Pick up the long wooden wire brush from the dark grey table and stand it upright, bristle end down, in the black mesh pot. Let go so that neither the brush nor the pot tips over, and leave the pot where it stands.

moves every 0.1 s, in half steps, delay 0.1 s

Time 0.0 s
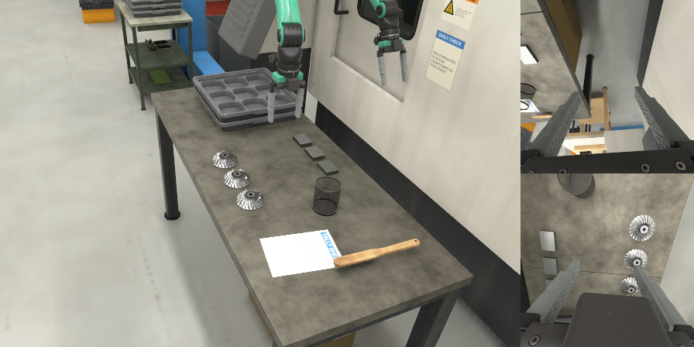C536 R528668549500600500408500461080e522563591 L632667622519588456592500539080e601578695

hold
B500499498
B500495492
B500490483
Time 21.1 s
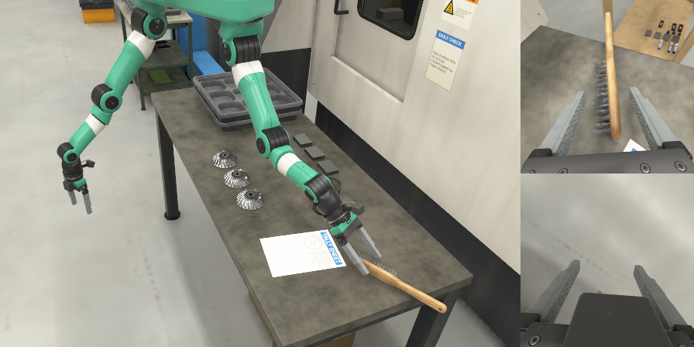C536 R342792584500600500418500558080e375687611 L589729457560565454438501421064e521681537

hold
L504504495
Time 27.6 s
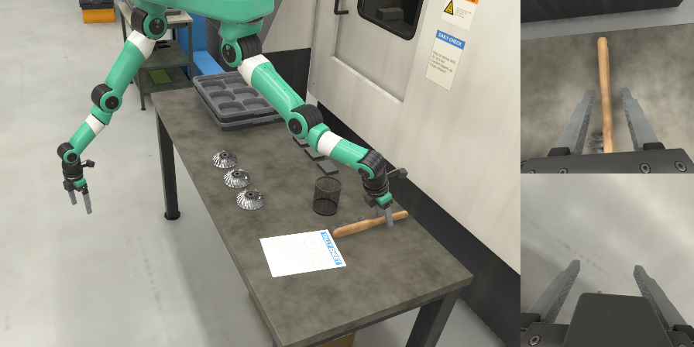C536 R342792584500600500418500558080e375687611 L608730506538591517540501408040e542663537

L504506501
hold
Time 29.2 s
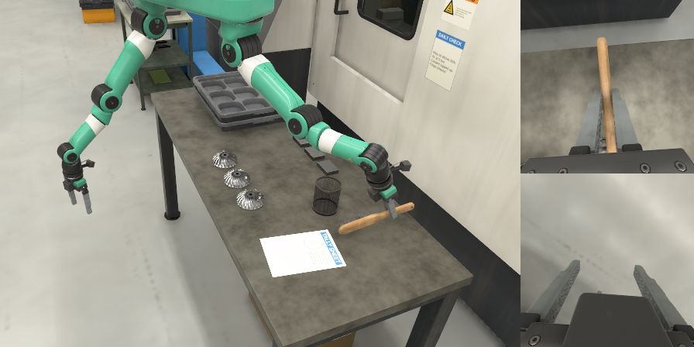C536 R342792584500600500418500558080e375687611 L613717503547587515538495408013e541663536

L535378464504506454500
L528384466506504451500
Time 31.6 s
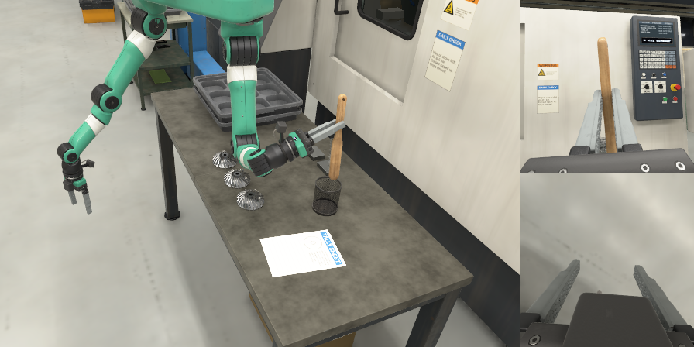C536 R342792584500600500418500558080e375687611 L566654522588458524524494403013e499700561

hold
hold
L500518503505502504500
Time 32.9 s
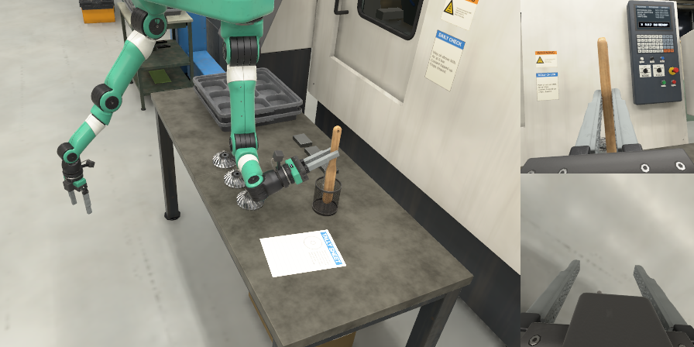C536 R342792584500600500418500558080e375687611 L566680523589460523524498403013e498702567

L500522500
L500512500
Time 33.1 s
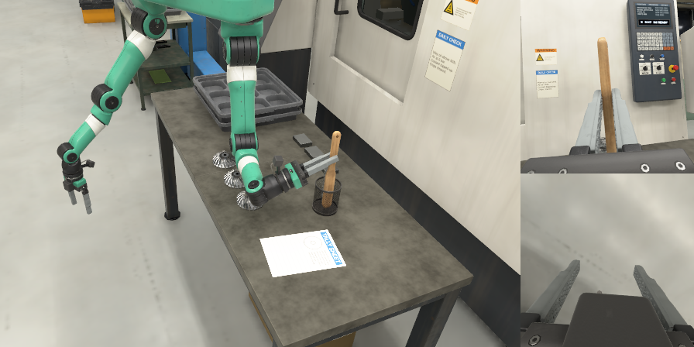C536 R342792584500600500418500558080e375687611 L566684523589460523524498403013e498702566

hold
hold
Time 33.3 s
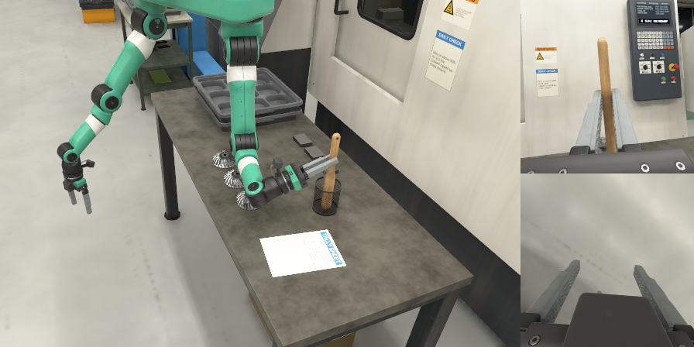C536 R342792584500600500418500558080e375687611 L566685523589461523524498403013e498702566

hold
L500500500500500500540
L500500500500500500540
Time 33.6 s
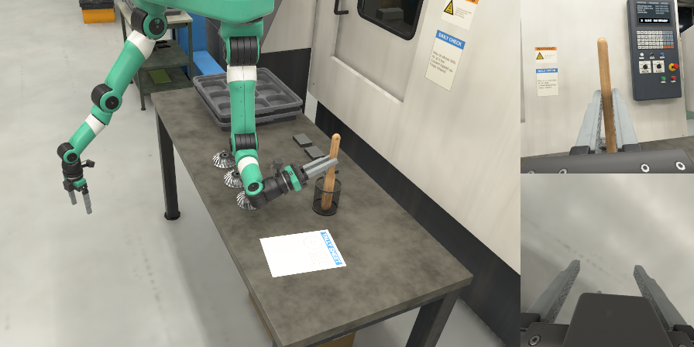C536 R342792584500600500418500558080e375687611 L566685523589461523524498403013e498702566

L500500500500500500540
L500500500500500500540
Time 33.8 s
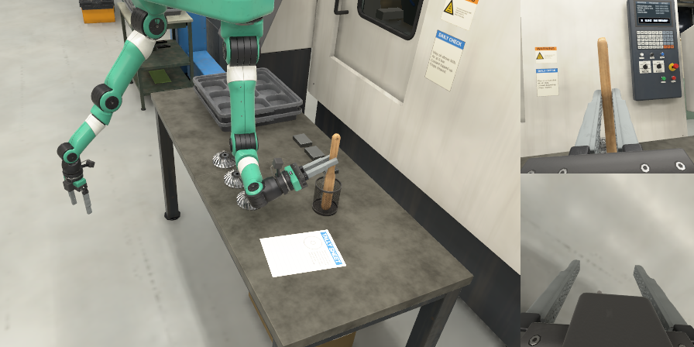C536 R342792584500600500418500558080e375687611 L566685523589461523524498403027e498702566

L500500500500500500540
L500500500500500500531
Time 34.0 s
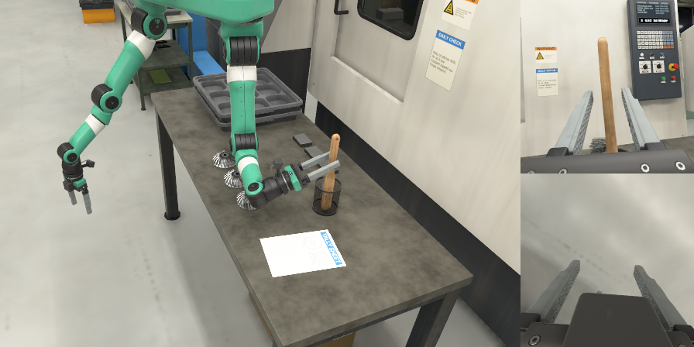C536 R342792584500600500418500558080e375687611 L566685523589461523524498403049e498702566

hold
hold
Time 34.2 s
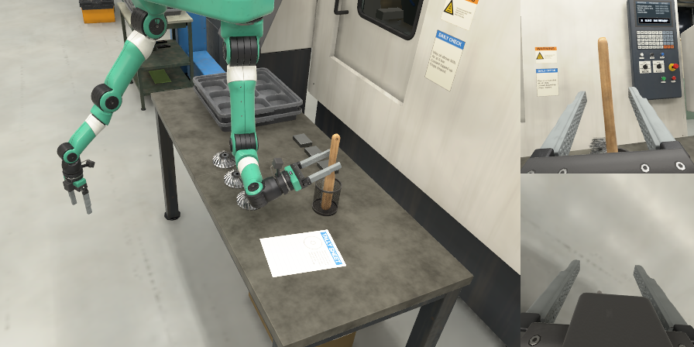C536 R342792584500600500418500558080e375687611 L566685523589461523524498403069e498702566

L498500499
L487498497
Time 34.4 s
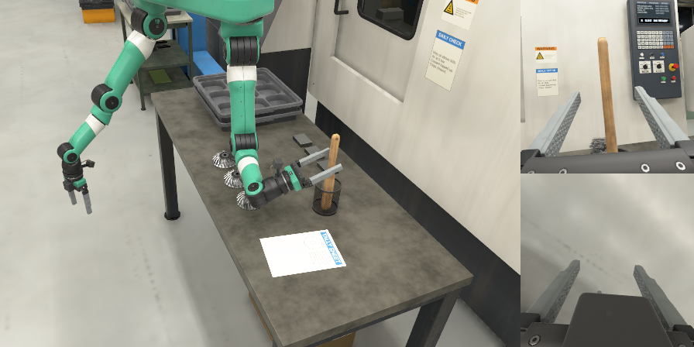C536 R342792584500600500418500558080e375687611 L566685523589461523524498403080e498702566

L471494492
L452486487
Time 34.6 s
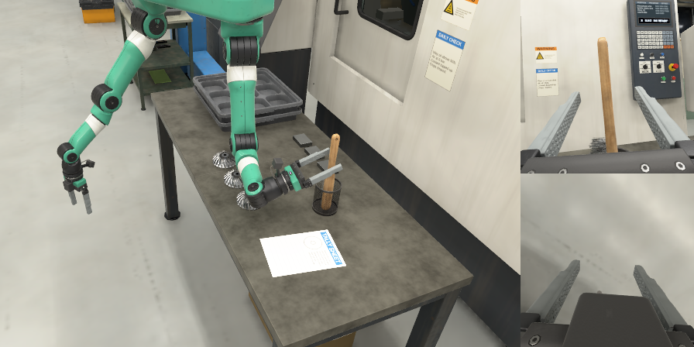C536 R342792584500600500418500558080e375687611 L565684523589461523524498403080e497702566

L439478484
L428470481
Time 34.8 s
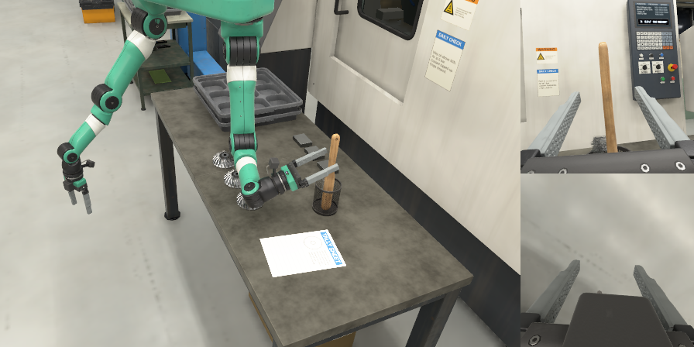C536 R342792584500600500418500558080e375687611 L562684522589461523524498403080e497702566

L421464480
L421460480
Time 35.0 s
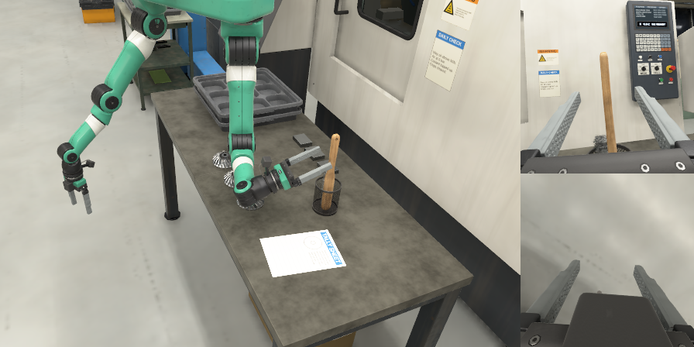C536 R342792584500600500418500558080e375687611 L555681520589461523524498403080e495701564

L425458481
L436462484
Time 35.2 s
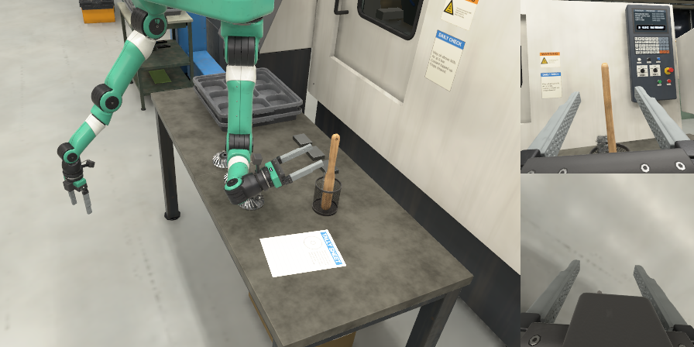C536 R342792584500600500418500558080e375687611 L548678518589461523524498403080e493701563

L450468488
L469480493
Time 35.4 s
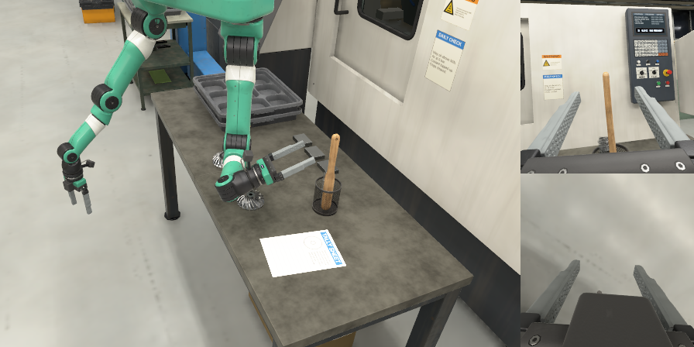C536 R342792584500600500418500558080e375687611 L542674517589461523524498403080e491700561

hold
L496496499
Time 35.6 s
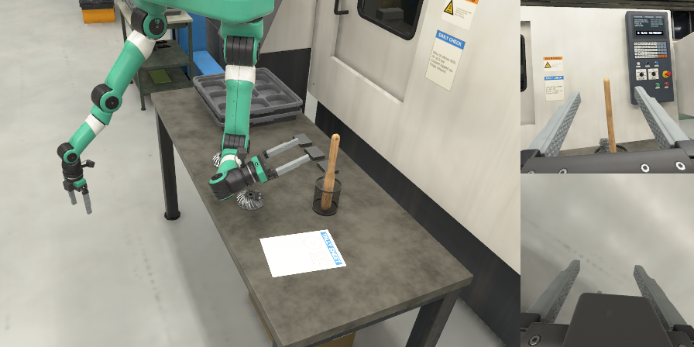C536 R342792584500600500418500558080e375687611 L540673516589461523524498403080e491700560

hold
hold
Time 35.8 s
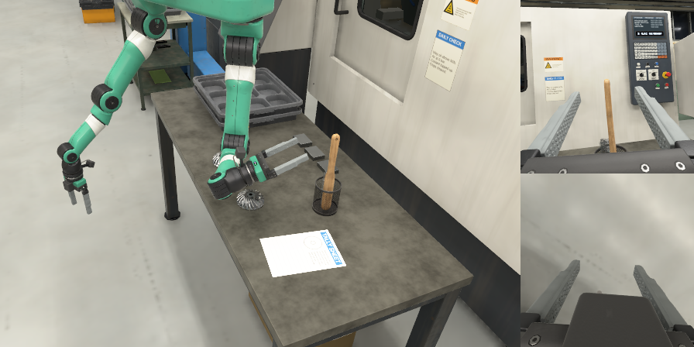C536 R342792584500600500418500558080e375687611 L540672516589461523524498403080e491700560

hold
hold
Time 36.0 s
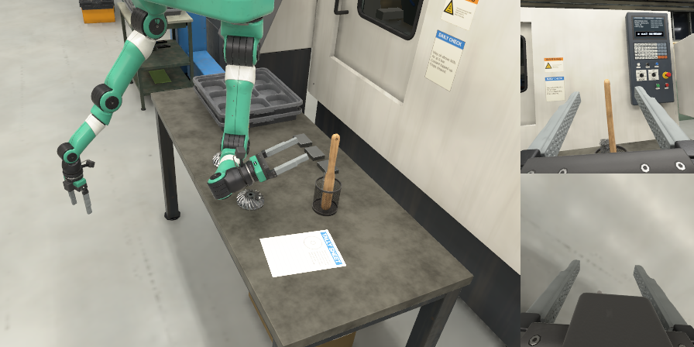C536 R342792584500600500418500558080e375687611 L540672516589461523524498403080e491700560

hold
hold
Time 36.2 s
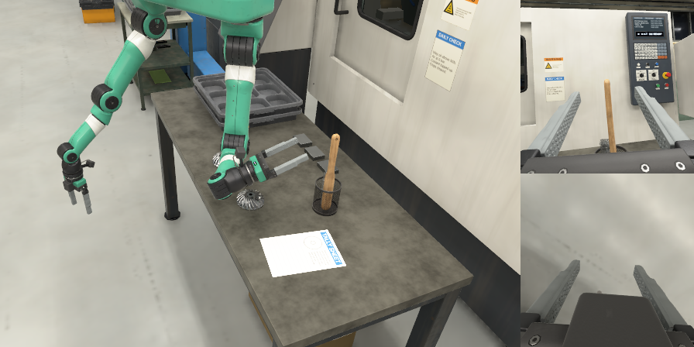C536 R342792584500600500418500558080e375687611 L540672516589461523524498403080e491700560

hold
hold
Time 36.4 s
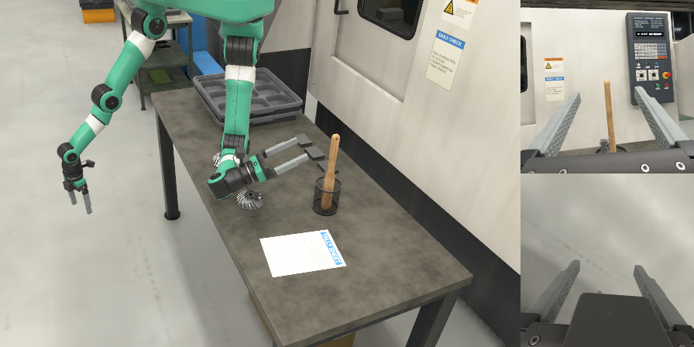C536 R342792584500600500418500558080e375687611 L540672516589461523524498403080e491700560

done
